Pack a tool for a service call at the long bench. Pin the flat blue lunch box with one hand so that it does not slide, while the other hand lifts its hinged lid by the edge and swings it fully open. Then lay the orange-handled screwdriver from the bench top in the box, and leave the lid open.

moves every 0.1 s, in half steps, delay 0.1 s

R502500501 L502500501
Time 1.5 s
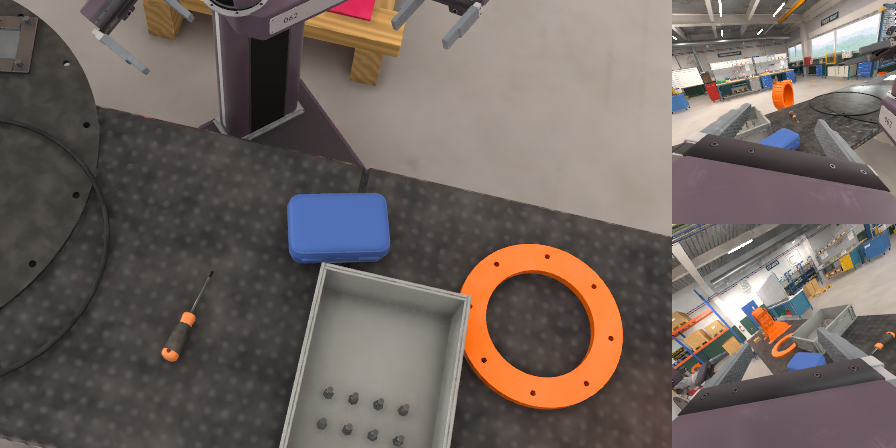C567 R454797458577507436438535430110e437740508 L569811481438507422429538559110e600744541

R508508498 L502506497502500501500
R517522491501500503500 L502518489504500500500
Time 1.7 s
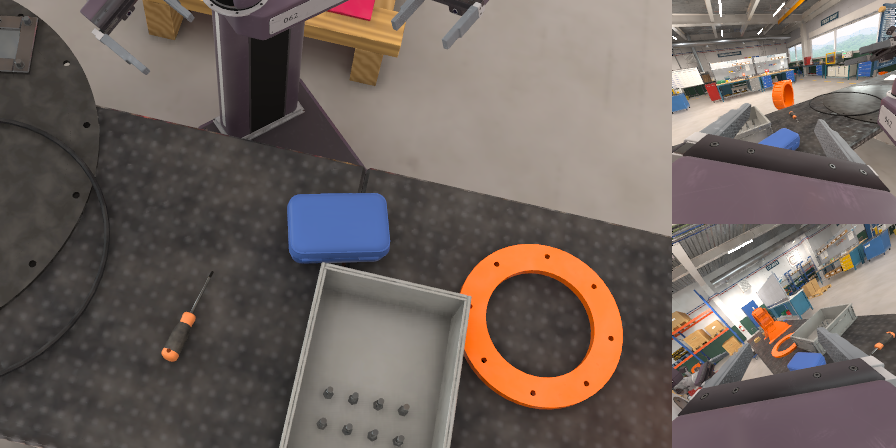C567 R454798458577507436438535430110e437740508 L569811481438507422429537560110e601744541

R531542483502500508500 L501534478510500499500
R545564475502500513500 L503552467515498497500
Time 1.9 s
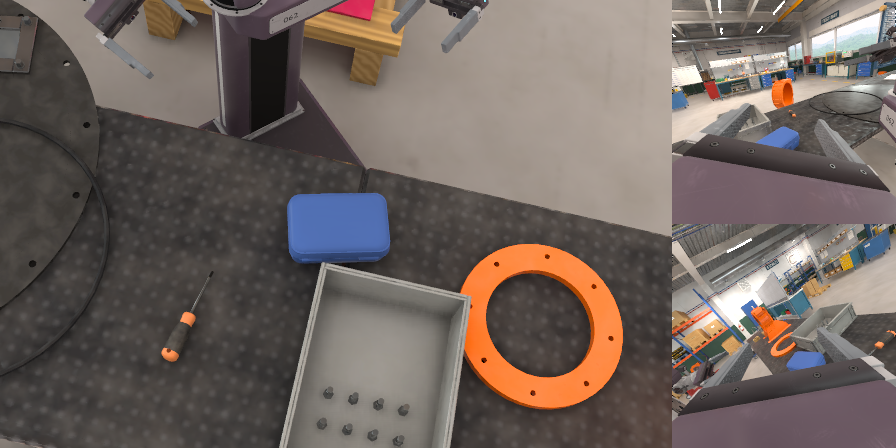C567 R457802456577509436438534430110e436741506 L569815479438510422429536561110e601746538

R555580470502500513500 L504566461519498499500
R559586470504500514500 L503576455522498499500
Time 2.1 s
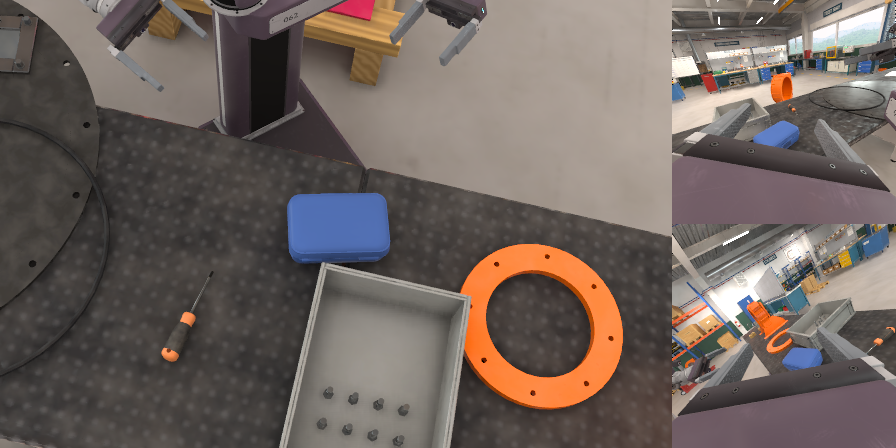C567 R463810453576512436436532430110e434743503 L569821475438515423429532563110e602749534

R559588470503500515500 L502582453523498497500
R559590470503500515500 L504582454523496497500
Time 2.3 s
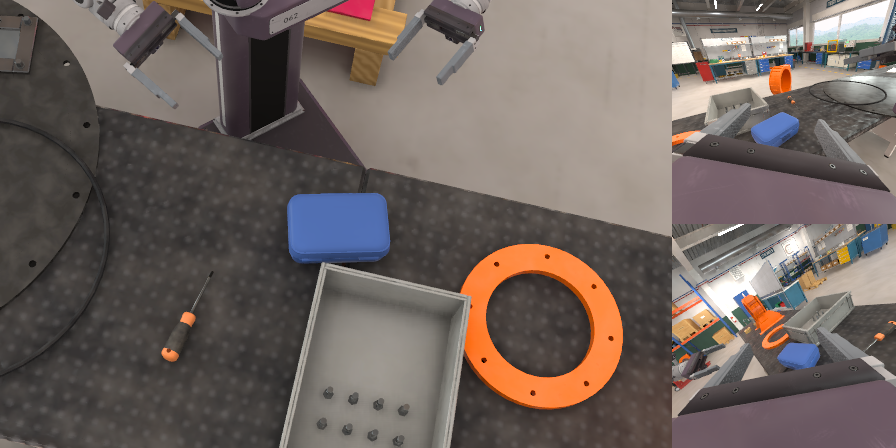C567 R469819450576517437435529430110e432746498 L569830469439522424429527565110e602753529

R560590468504502516500 L503582455523496497500
R560588468504502516500 L503580455525496496500
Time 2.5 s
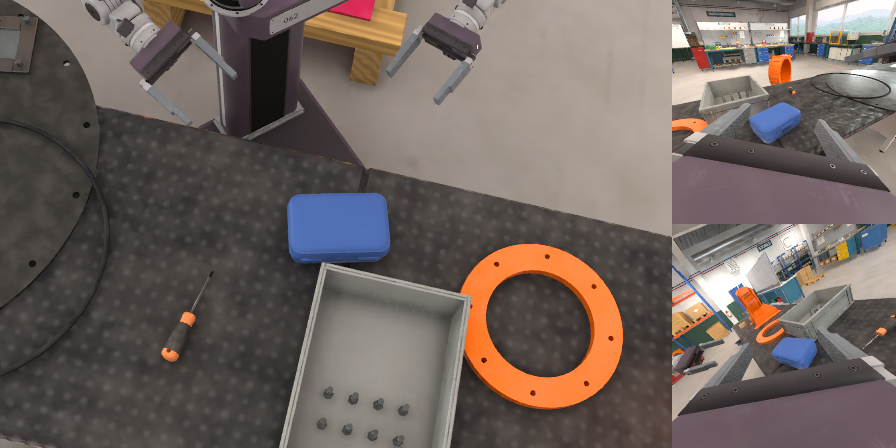C567 R476829446574521437433526430110e429751492 L569839464440528425429522566110e602757524

R559588470504500516500 L504580454525496496500
R560590473505500519500 L504580454523498497500
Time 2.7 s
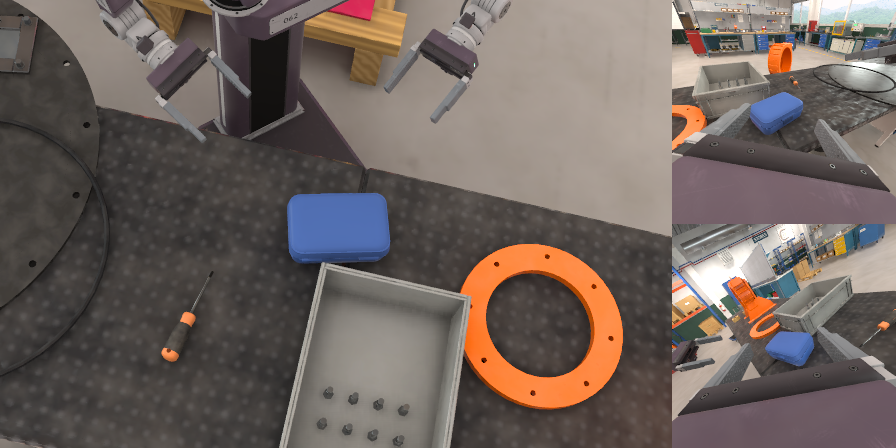C567 R482838443573526437432524431110e428758484 L569847459441535428428517567110e600761519

R560590473504502521500 L503582455523498497500
R562590474504502521500 L503580455523496497500
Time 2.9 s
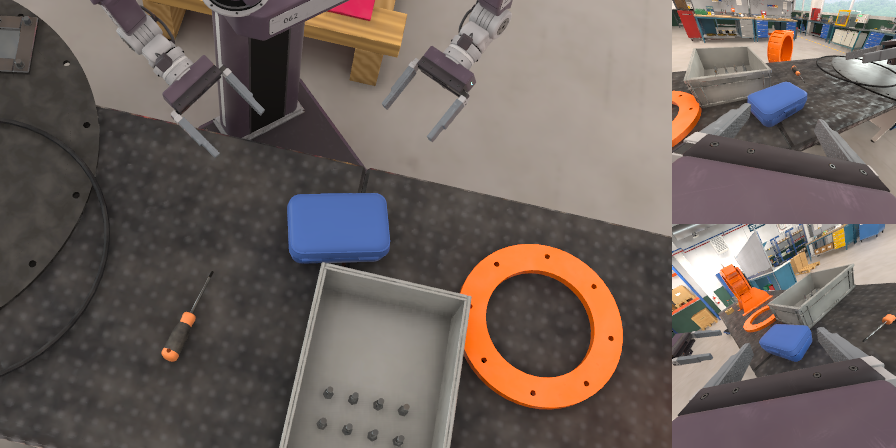C567 R488848440571532437430520431110e430764475 L569856454441541431428512569110e599767515

R564590475505502524500 L500578456523496497500
R563590476505502526500 L495574458521496496500
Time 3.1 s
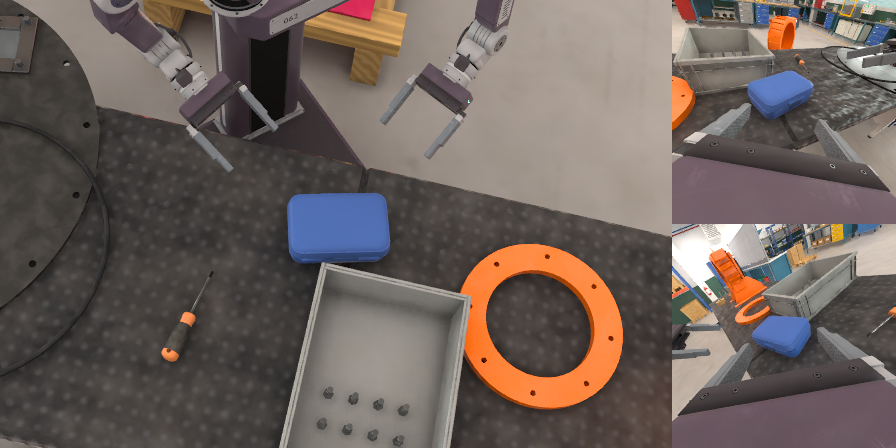C567 R495858437568538438429516431110e435772465 L569865449442547434428507569110e598772511

R561588480504500528500 L488566461518498497500
R558584483506500529500 L479558465513498498500
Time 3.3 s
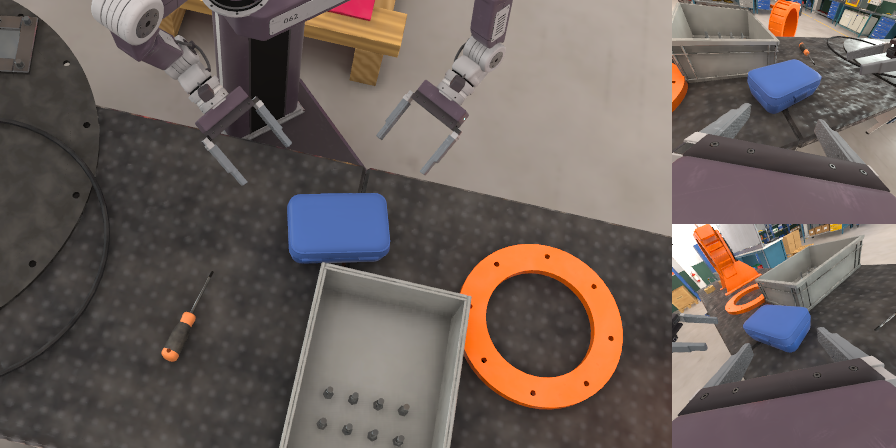C567 R502867434565545439428510431110e445778455 L567872445442552437427502569110e595777507

R549568487504502525500 L478544471508498498500
R536548491502502520500 L483530481505498499500
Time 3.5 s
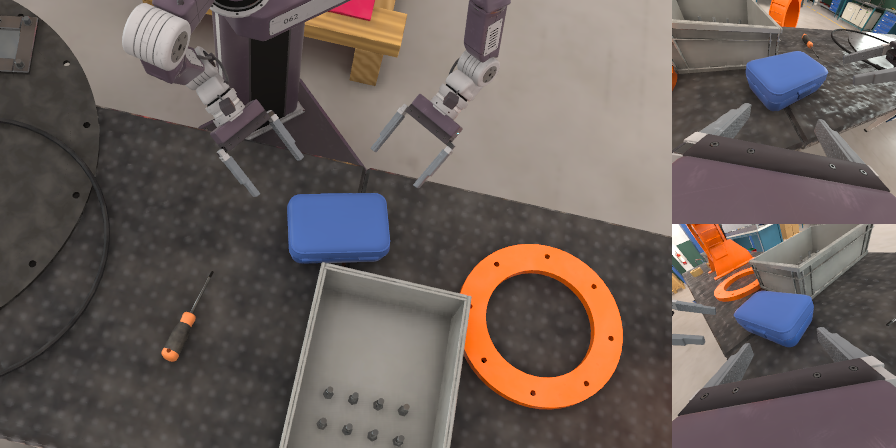C567 R507875433560552440427505432110e457782448 L565878441443555439427500569110e592781504

R519526495502502513500 L489514491
hold
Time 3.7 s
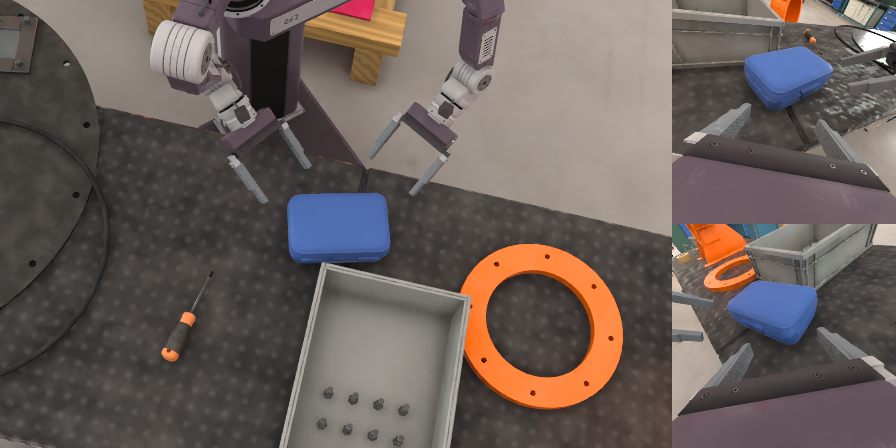C567 R510879432557556440427501432110e464784446 L563880440443556440427499568110e591783503

hold
R499498502
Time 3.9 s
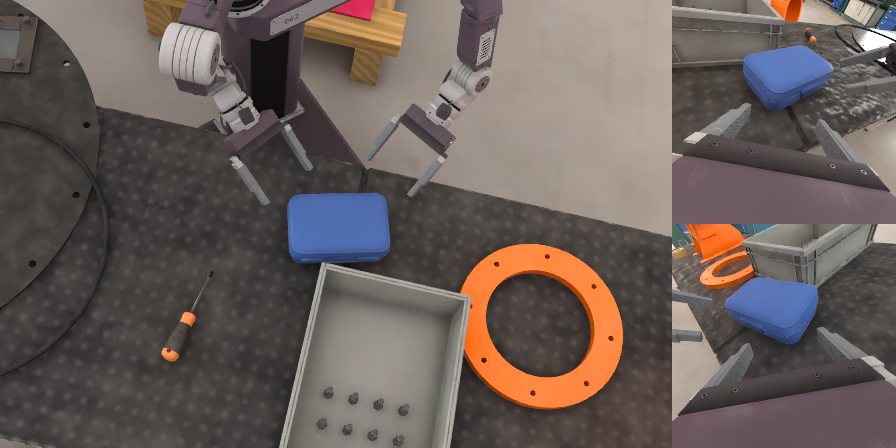C567 R510879432557556440427501432110e465784446 L563880440443556439427500568110e591783503

hold
hold
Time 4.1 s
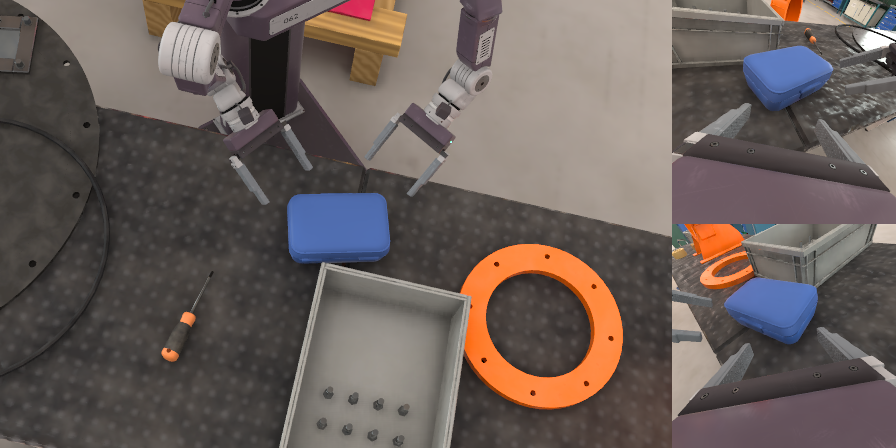C567 R510879432557556440427501432110e465784446 L563880440443556439427500568110e591783503

hold
R502498504 L502496504
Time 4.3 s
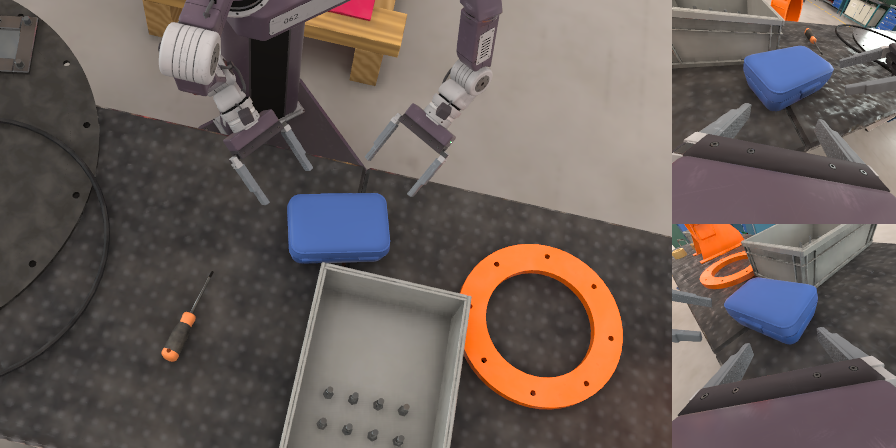C567 R510879432557556440427501432110e465784446 L563880440443556439427500568110e591783503

R501496505
hold
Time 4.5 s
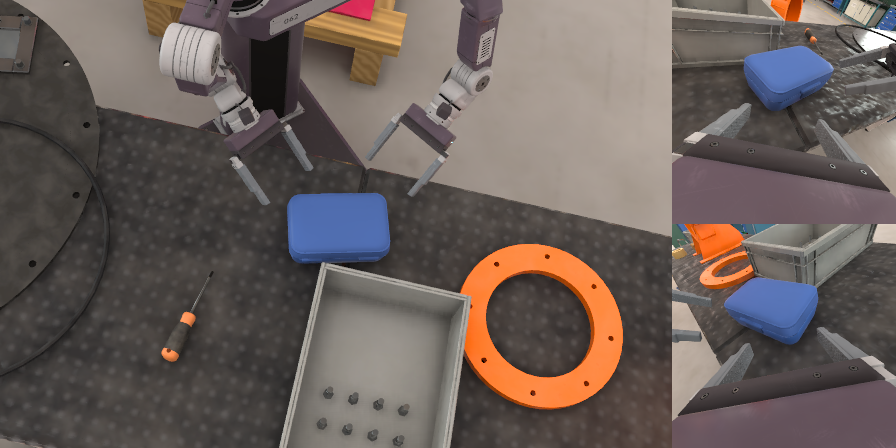C567 R510879432557556440427501432110e465784446 L564879440443556439427500568110e591783503

hold
R502500501 L499500502
R509508493 L492506490
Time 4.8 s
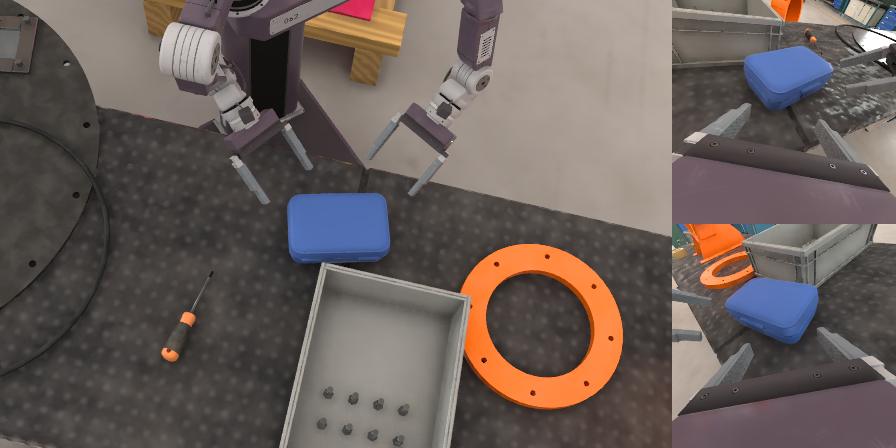C567 R510879432557556440427501432110e465784446 L563879440443556439427500568110e591783503

R517518487 L484514479
R525528477 L475524467
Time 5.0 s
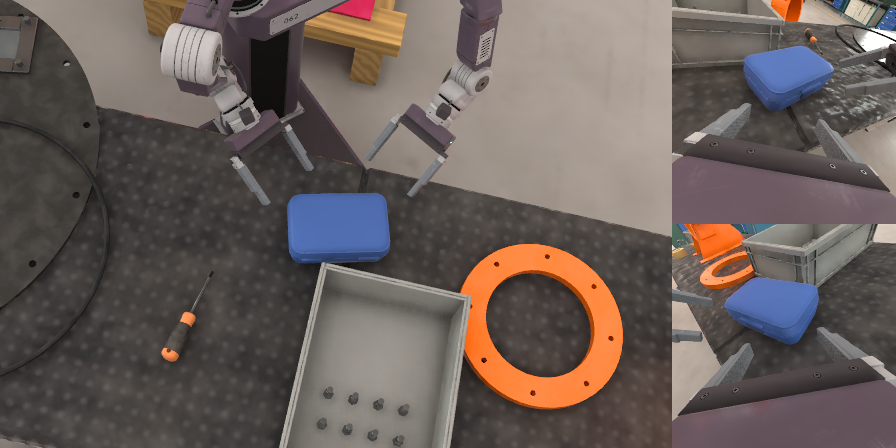C567 R511880431557556440427501432110e468785445 L562880438443556439427500568110e590785502

R528532472 L471528462
R528528472 L471528467
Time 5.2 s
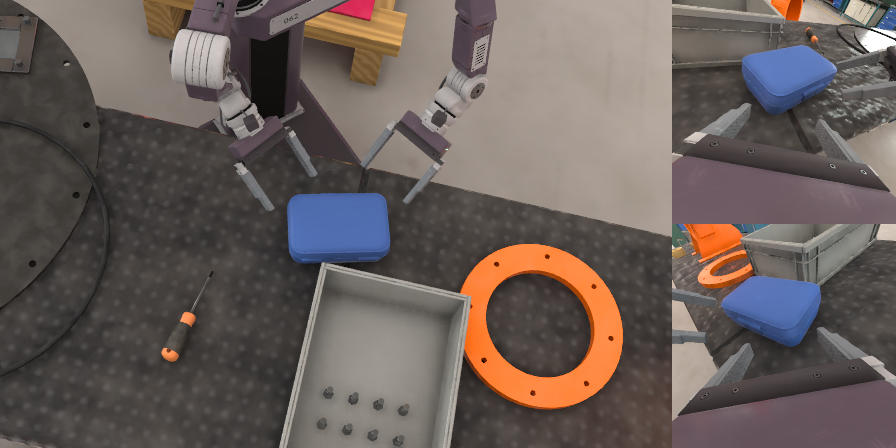C567 R514884428557556440427501432110e474788444 L559883434443556439427500568110e587789500

R525522477500502500500 L475522476
R522510485499514502500 L482512487
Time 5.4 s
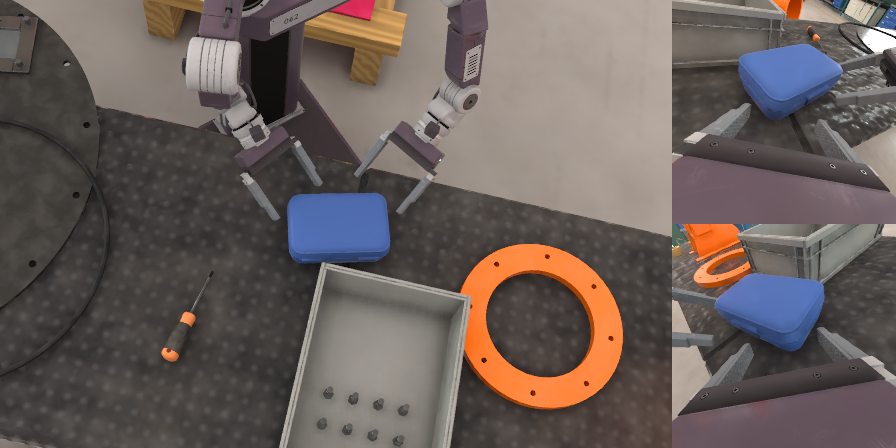C567 R517887425557556440427501432110e478790443 L556887430443556440427500568110e584792499

R521500492499524502500 L488502497
R520496498499520502500 L487498502
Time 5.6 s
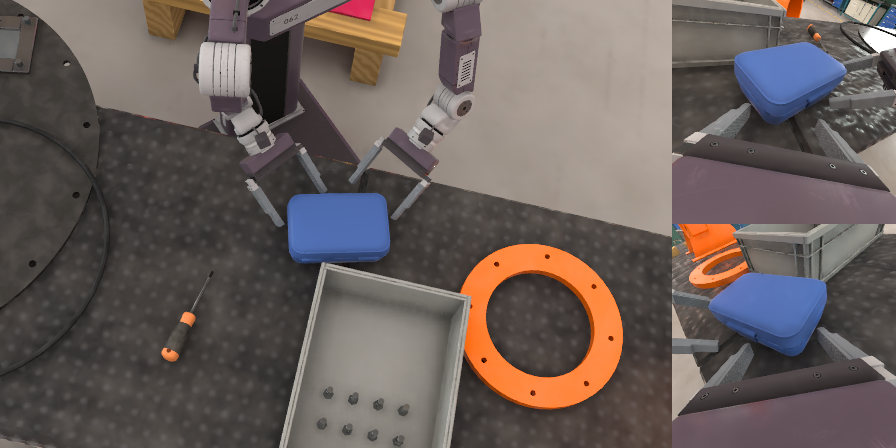C567 R519888423553556436423501437110e487791444 L554888429443556439427500568110e583793498

R517498503499512502500 L486498504
R511498504 L485498505
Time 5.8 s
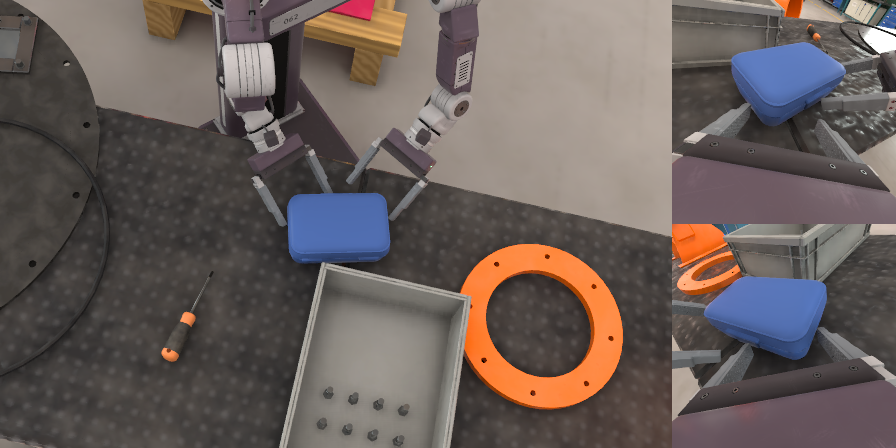C567 R521888422548556433418501442110e493791444 L554888429444556439427500568110e582793498

R508498510498498499500 L483498509
R507498516 L481498517500502500500
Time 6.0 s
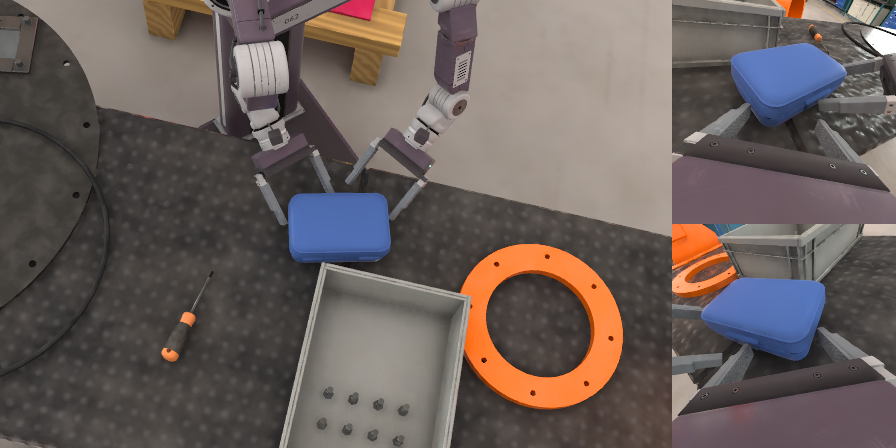C567 R521888422546557431417500445110e495791445 L553888429445556438425500567110e582792498

R506496522 L480498523
R506496522501492498500 L480498526
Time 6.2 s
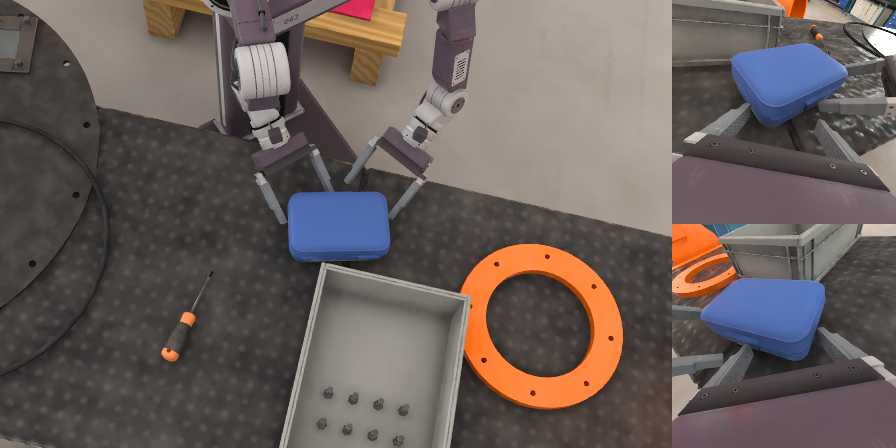C567 R521888424546556431417500445110e495792445 L553888430446556437424500565110e581790498

R508496518 L481498521499506502500
R512496512503494495500 L480498514
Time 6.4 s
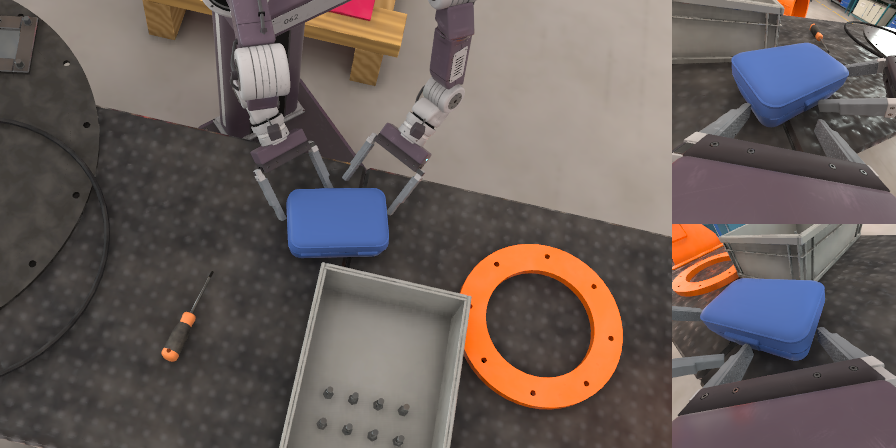C567 R520888426546557432417500444110e494793444 L552888433447556437424500565110e581790498

R517494507506494490500 L479500508
R519494504508494486500 L476502505
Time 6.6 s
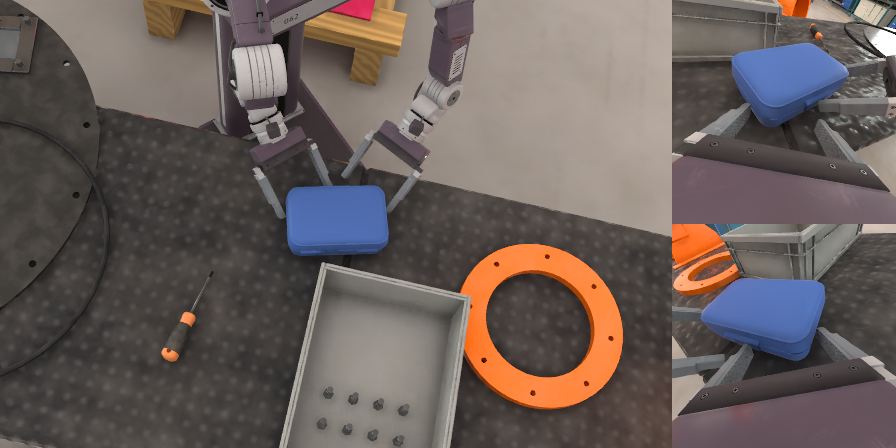C567 R520888426547557433417503444110e492792444 L552888433447556436423500564110e581790498

R520496502506494485500 L475504506
R521496503508494482500 L474508508
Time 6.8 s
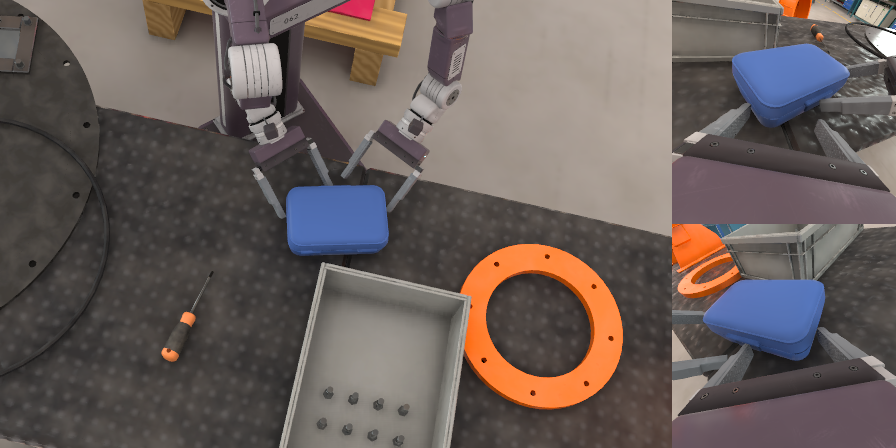C567 R520887427549557434417507445110e491792444 L552888433448556435422501563110e580790498

R521496503511494481500 L474510508
R521494503511492481500 L474510508
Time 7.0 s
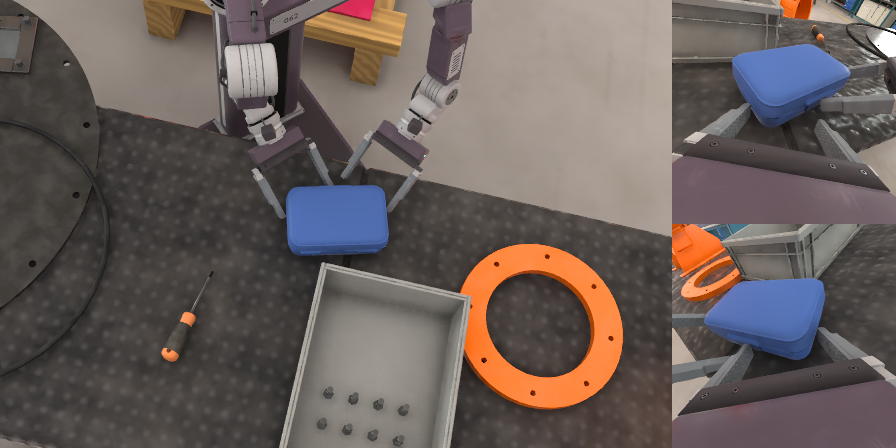C567 R520887427551556435417511445110e489792444 L552888433449556435422502563110e580790498

R521494503510492483500 L474510508
hold
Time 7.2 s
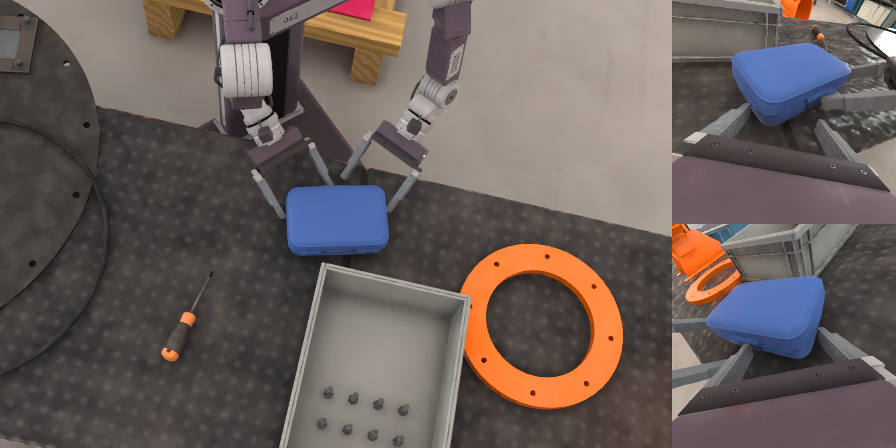C567 R520887427553556436417516446110e487791444 L551888433448556435422502563110e580791497

hold
hold
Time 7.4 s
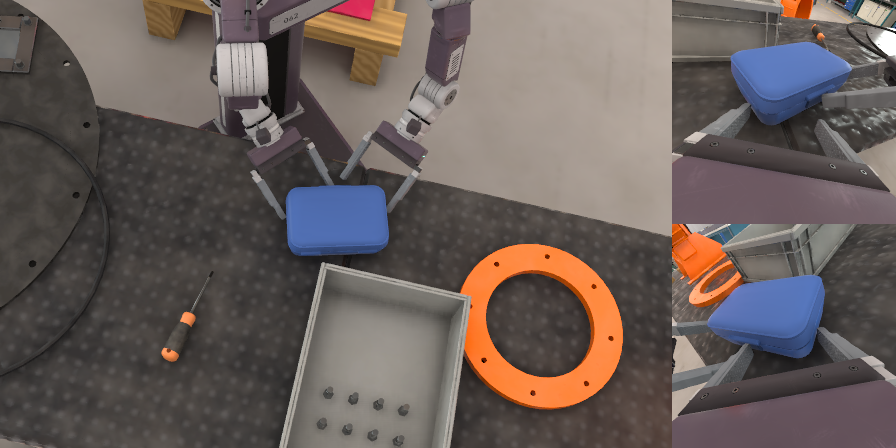C567 R521887427553556437418517446110e487791444 L551889433449556435422502563110e580791497

R521496503503492490500 L475506506
R521496503504492489500 L473506507
R521496503504492489500
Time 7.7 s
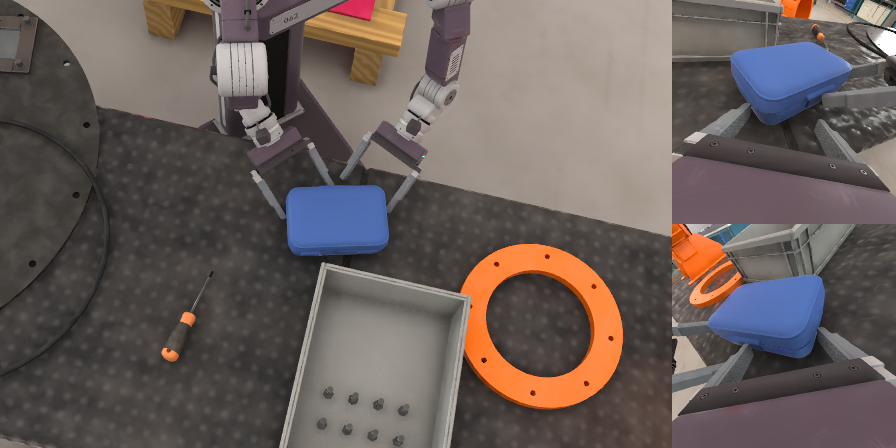C567 R521887427554556437418518446110e486791443 L551889433449556435422502563110e580791497

R524496503505492487500 L472508509
R524496503506492485500
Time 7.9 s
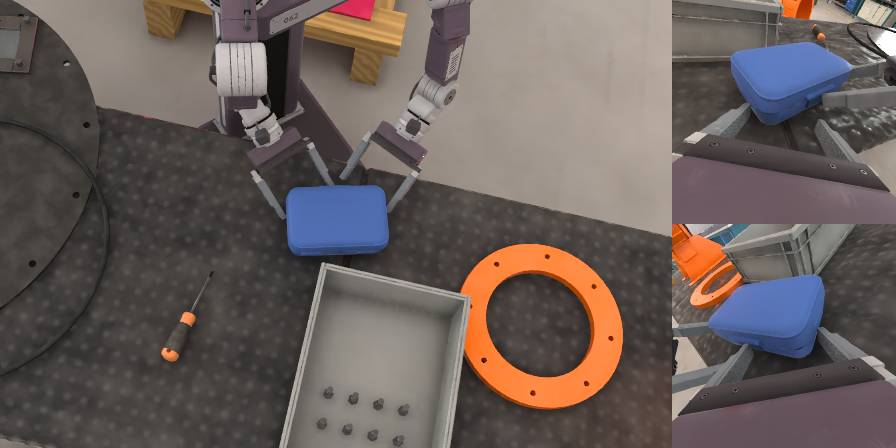C567 R521887426554556437418519447110e486791443 L551889433449556434422502562110e580791497

R524494503509492484500 L472508509
R524494503510492483500 L472508509
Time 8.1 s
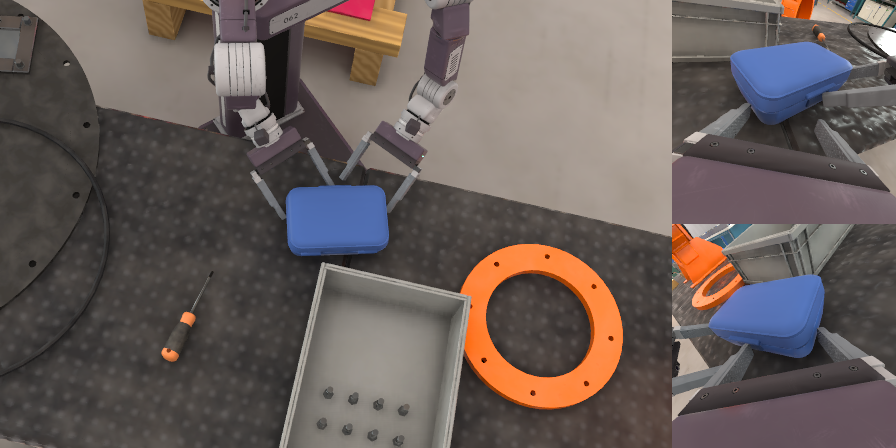C567 R521886426555556437418522447110e485790443 L551889433449555434422502562110e580791497

R526496504507492483500
R525496505506492485500 L472508509
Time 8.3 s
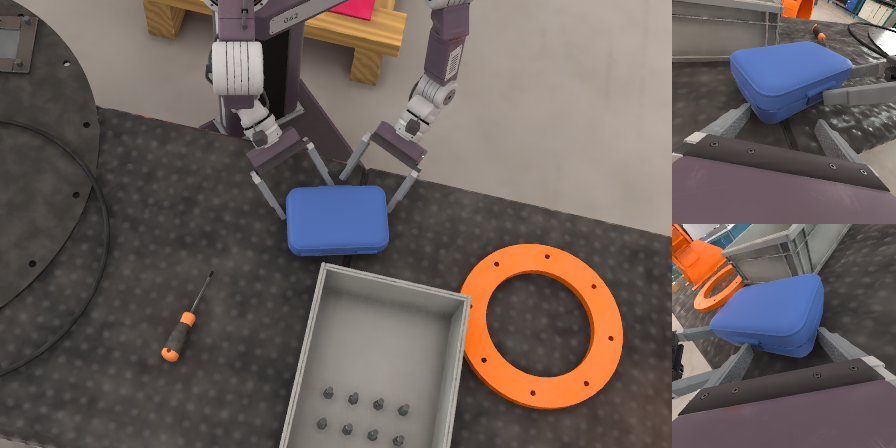C567 R521886426556555438418524448110e485790443 L551889433449555434422502562110e580791497

L472508509
R523496504
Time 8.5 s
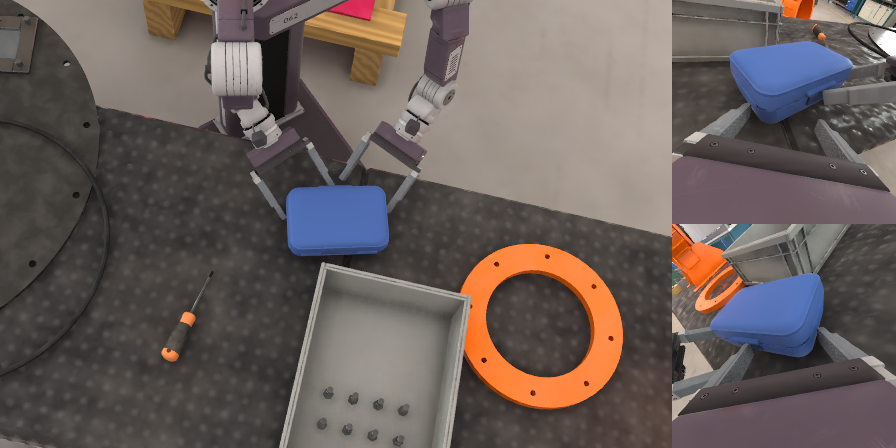C567 R521886426556555438418525449110e484790443 L551889433449556434422502562110e580791497

hold
R521496503 L473506510
R514498504500492496500 L485502510
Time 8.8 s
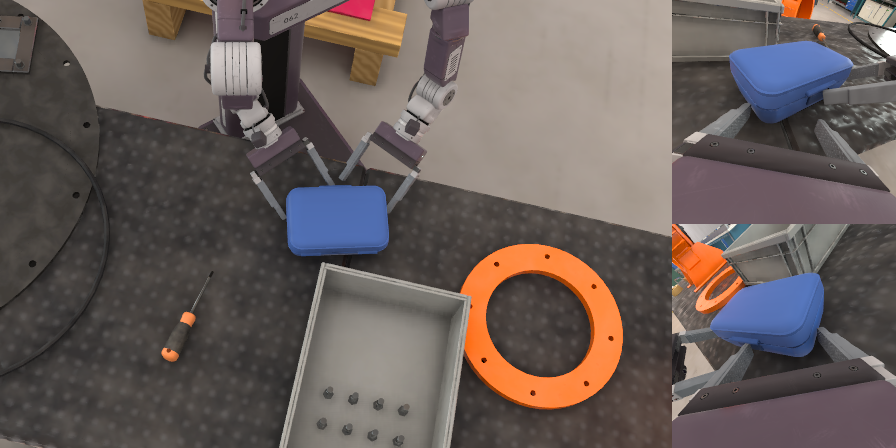C567 R521886426556555438418525448110e484790443 L551889433449556434422502562110e580791497

R504502505496494500500 L497500512
R499504506490498506500 L505496515
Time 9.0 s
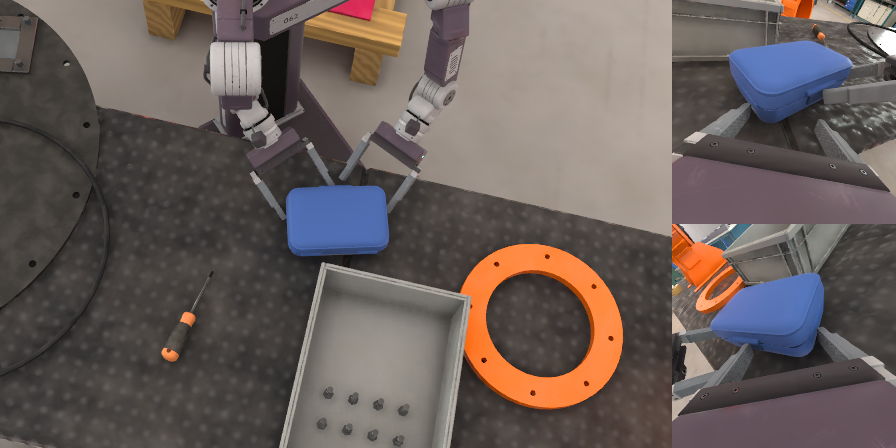C567 R521886426556555438418524448110e484791443 L551889433448556436423501564110e581791498

R494506506484500511500 L511492520
R495506509480504514500 L510488527
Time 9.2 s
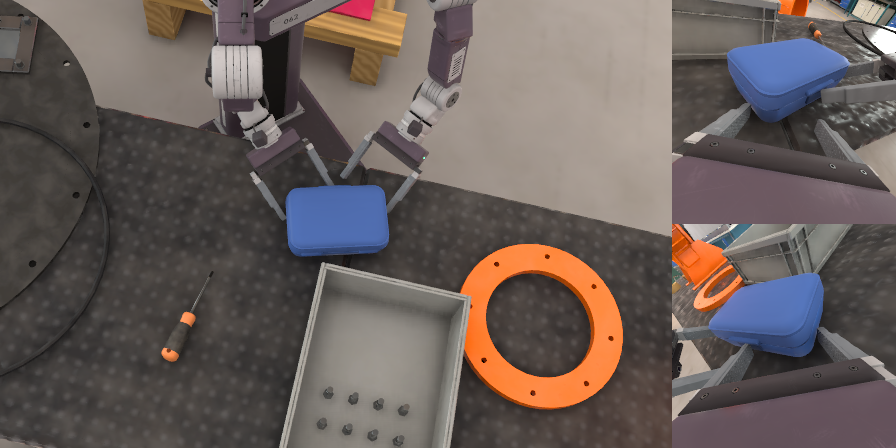C567 R520887426554554436417519447110e487794443 L552889434445556438425500566110e583791498

R497506510482506515500 L504490528
R499502509488504509500 L502494517
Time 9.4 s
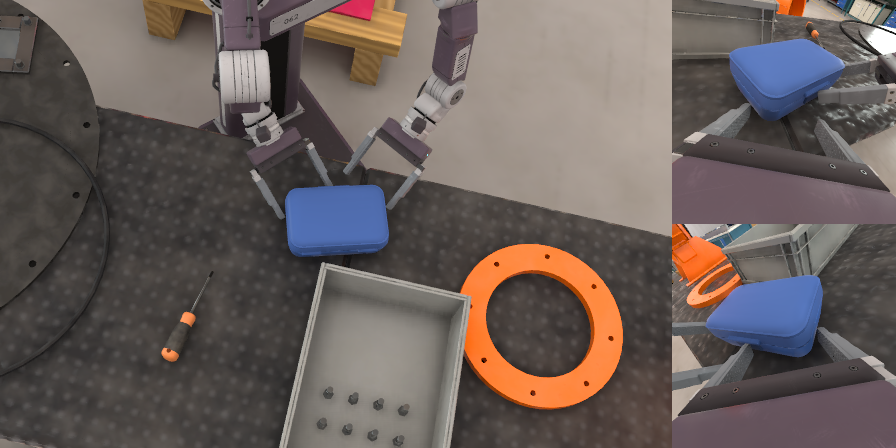C567 R520888427550552431416510447110e492798444 L553888437445556438425500567110e584789499

hold
L499498502500500500500
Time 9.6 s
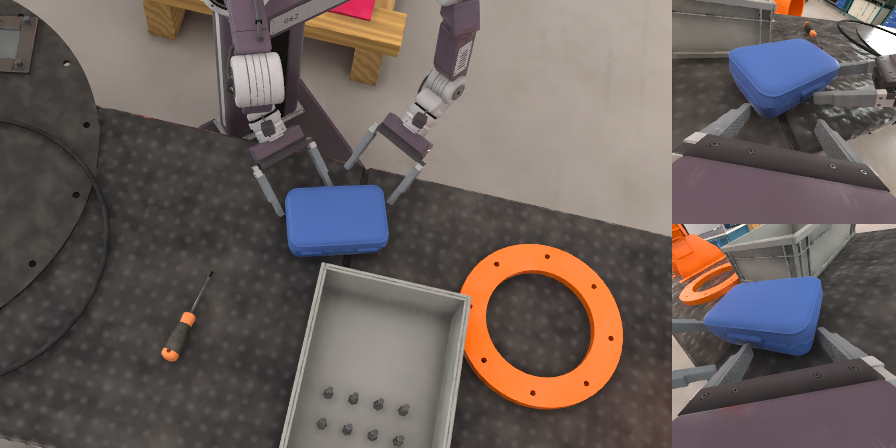C567 R520888428548551429415506448110e493799444 L553888438445556438426500567110e584789499

hold
hold
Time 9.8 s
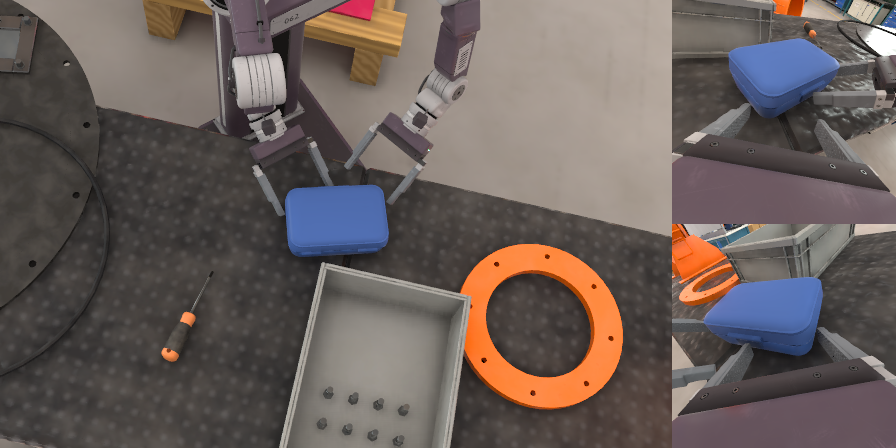C567 R520889428548551429415506448110e493799444 L553888438445556438425500567110e584789499

hold
hold
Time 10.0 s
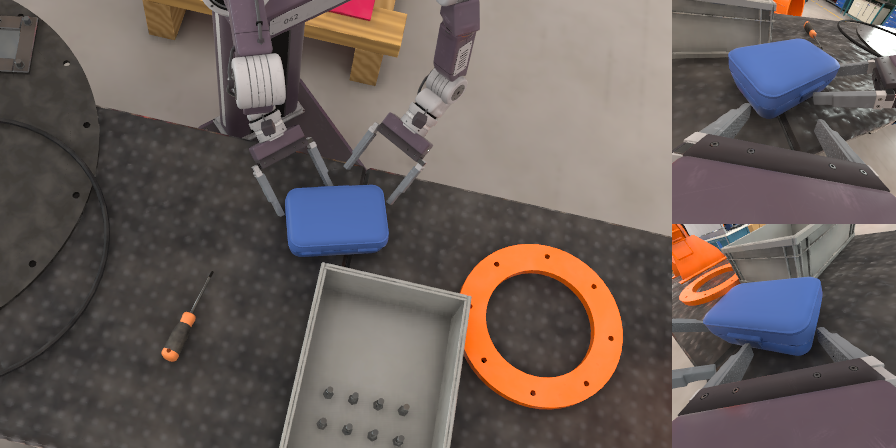C567 R520889428548551429415506448110e493799444 L553887438445556438425500567110e584789499

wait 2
R498498503
hold
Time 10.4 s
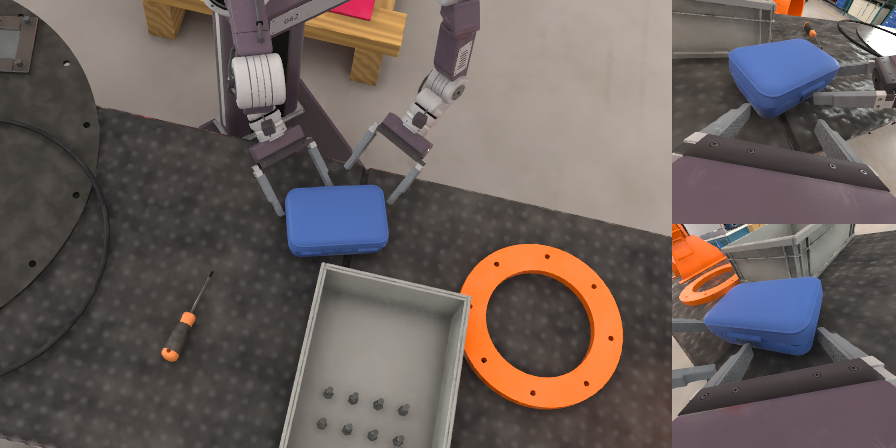C567 R520889428548551429415506448110e493799444 L553888438445556438426500567110e584789499

hold
hold
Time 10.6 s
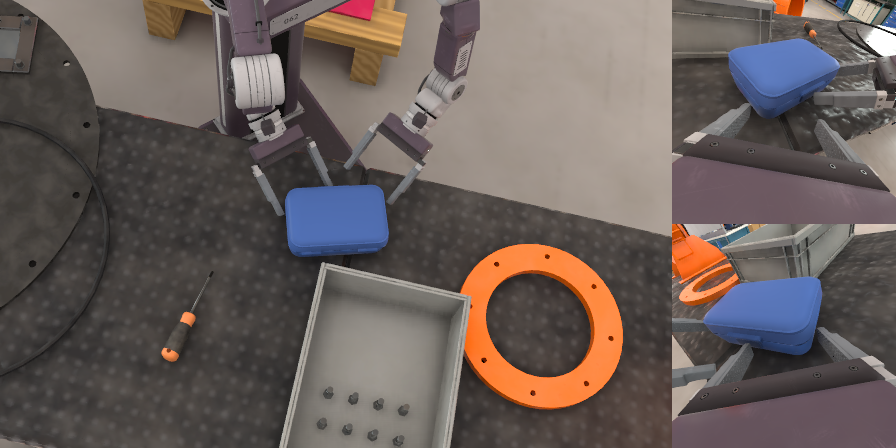C567 R520888428548551429415506448110e493799444 L553888438445556438426500567110e584789499

R509498501 L488498505
R517498498 L476498505
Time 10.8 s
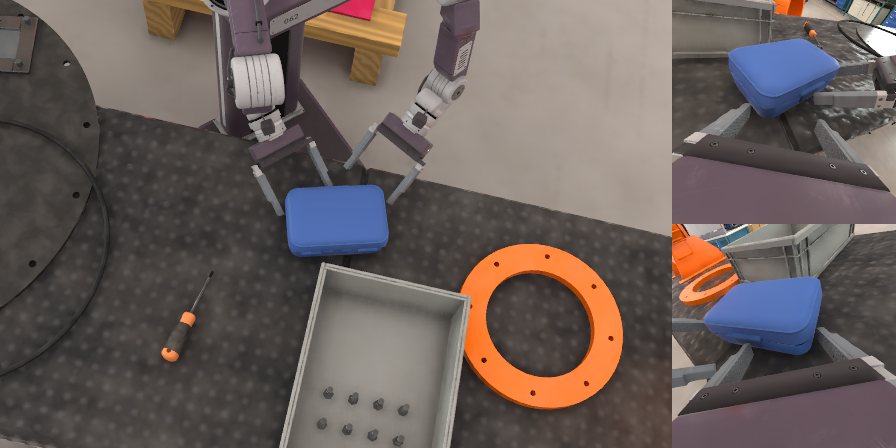C567 R520889428548551429415506448110e494799444 L552888438445556438426500567110e583789499

R518496501501500498500 L474500501
R520496505503498495500 L471500502
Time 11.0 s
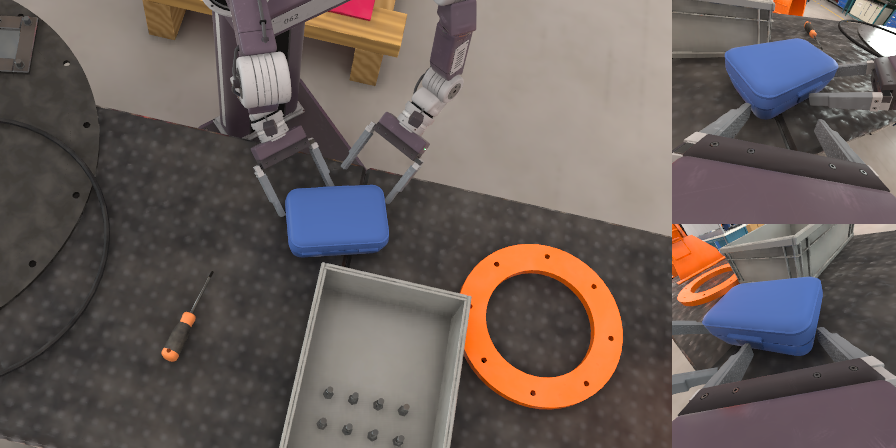C567 R521889427546552428414506450110e497799445 L551888438447556437424500565110e582788498

R522494506504496493500 L470504503
R524494507504492489500 L470506503
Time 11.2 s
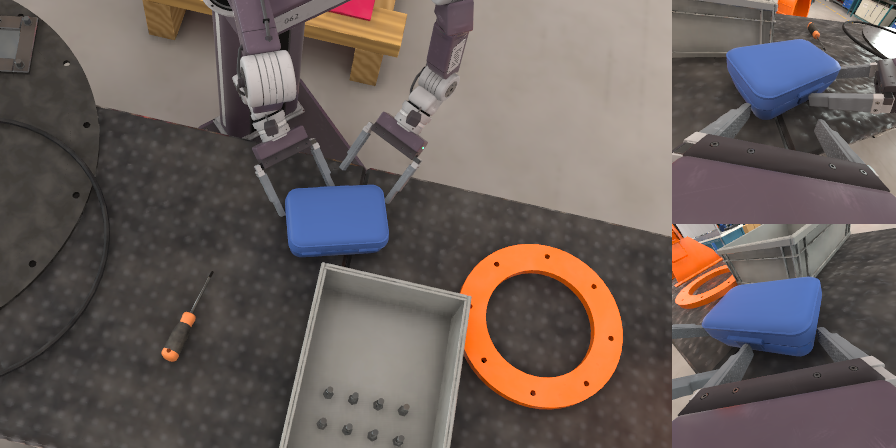C567 R521888427545552428413508451110e498798445 L551888438449556435422501563110e581788498

R523494504505492487500 L469508505
R523494504505492487500 L468510507
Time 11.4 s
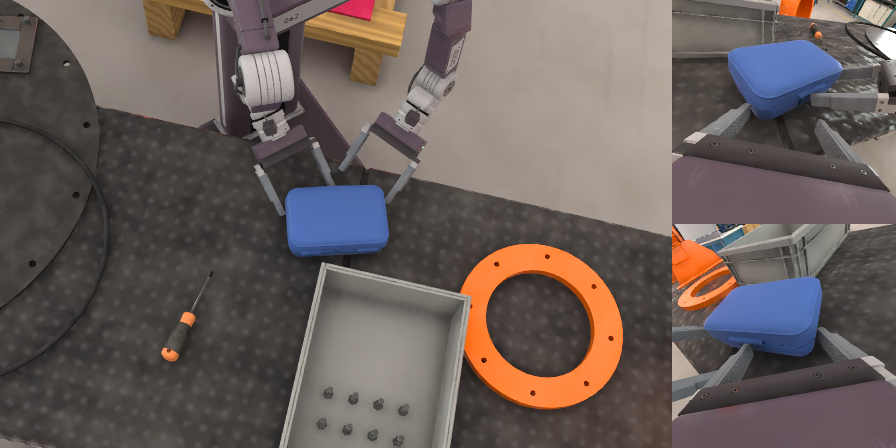C567 R521888427547552428413511451110e496798445 L551888438450556434421501562110e580788498

R502498501499500502500 L501498503500500500500
hold
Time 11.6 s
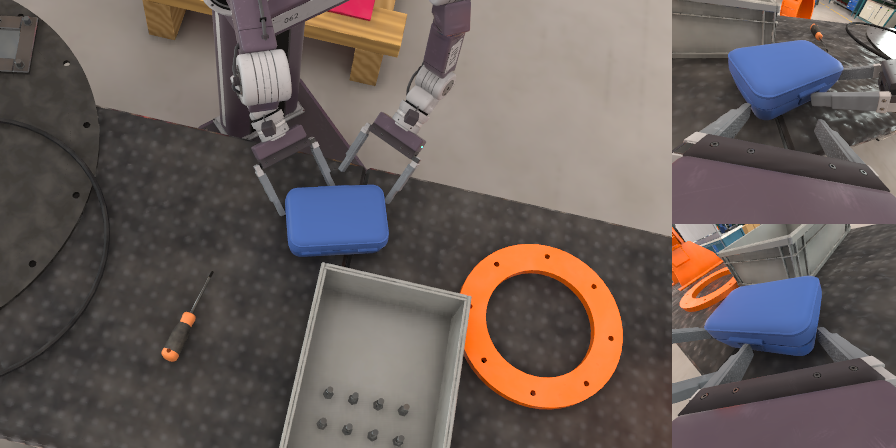C567 R521888428546552428413510452110e497798445 L551888438451556433420502560110e580788498

hold
hold
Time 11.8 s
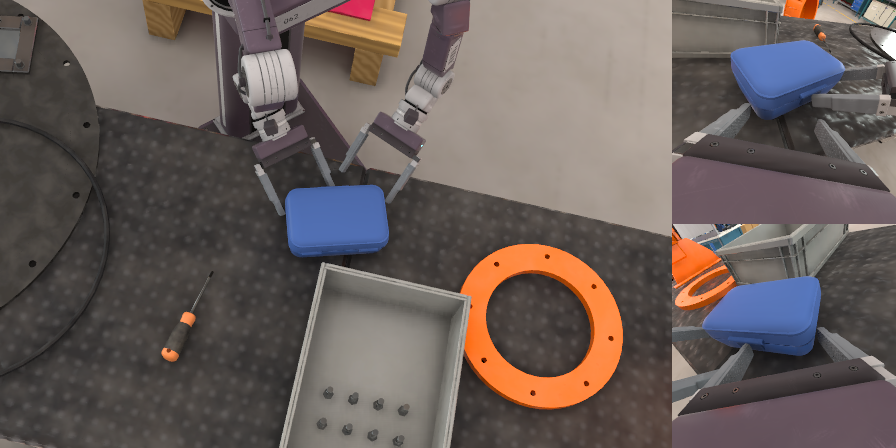C567 R521888427545552428413509452110e498798445 L551888437451556433420502561110e580788498

R501498503
R501498503498496499500 L495498504502508501500
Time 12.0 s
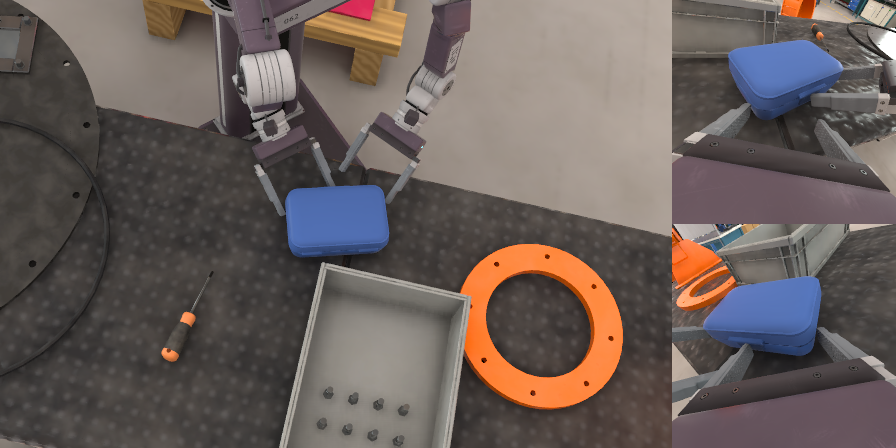C567 R521888427546552428413510452110e497798445 L551888438450556434421502561110e580788498

R504500500496492500500 L489500507502516504500
R507498500496492500500 L483502509502516504500
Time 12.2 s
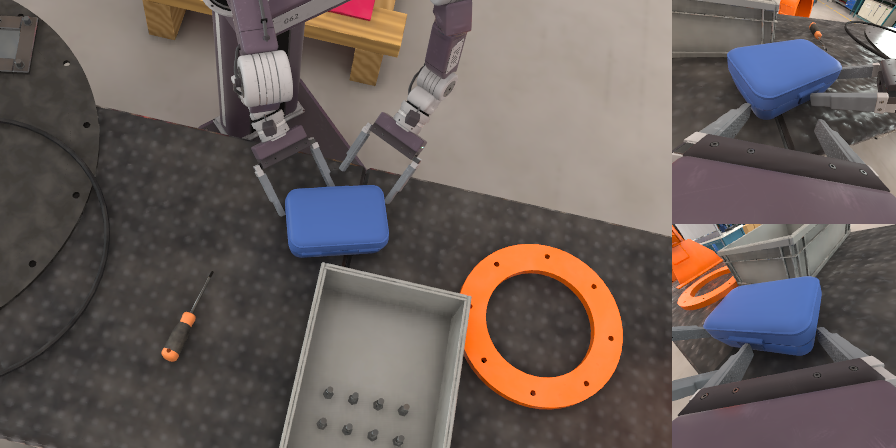C567 R520888427547551428414509450110e495799445 L551888438447556437423500564110e581788498

R512498503 L477506507
R516498505501494498500 L474508505500508500500
